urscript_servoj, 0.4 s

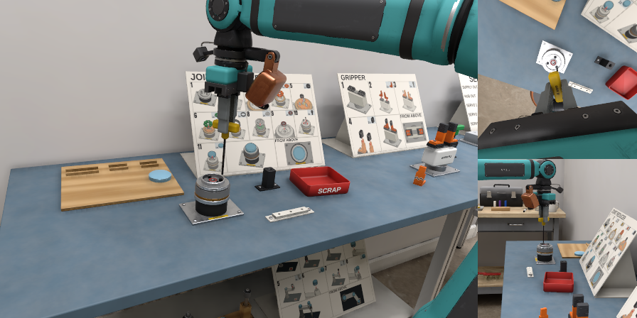R joints -18 -16 105 0 91 167, 473 132 1055, 0 0 -100, 51 -86 0, 17. Camera -116 491 1258, 77 -52 -37, -53 -84 8
servoj([-0.3098, -0.2718, 1.8246, -0.0009, 1.5863, 2.9151])
rq_move(216)

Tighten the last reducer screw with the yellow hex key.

servoj([-0.3043, -0.2675, 1.8216, 0.0012, 1.5880, 1.9971])
rq_move(235)
